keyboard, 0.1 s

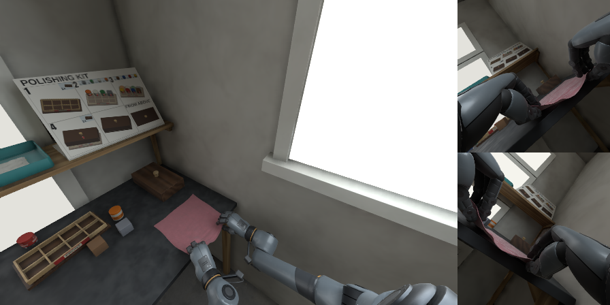R -38 698 497, -67 59 45, -48 -81 34, 3, tips 17 34 123, 24 55 125, 6 52 125, -13 52 121. L -125 686 379, -44 67 60, 39 75 -54, 0, tips 17 -35 124, 24 -51 125, 6 -48 125, -13 -47 121. Base. Head -25 32. Camera 720, 0 53 85, 100 0 0

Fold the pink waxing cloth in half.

R> f1 x3 thumb 0 1 0 index -1 -2 0 ring 0 -1 0
